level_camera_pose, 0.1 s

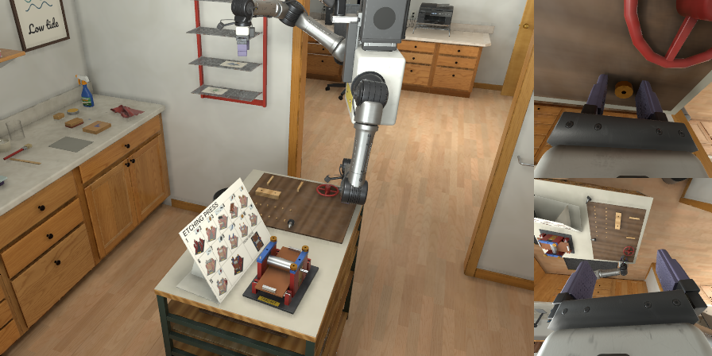R -95 496 1935, 0 100 0, 5 0 100, 94. L 396 1169 1824, 0 100 1, 34 -1 94, 45. Base. Camera 1195, 0 50 86, 100 -1 0
R476624734500600500505500600094 L599792706500600501534499594045 B500500500

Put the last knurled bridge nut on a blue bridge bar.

L599792706500600501534499594005
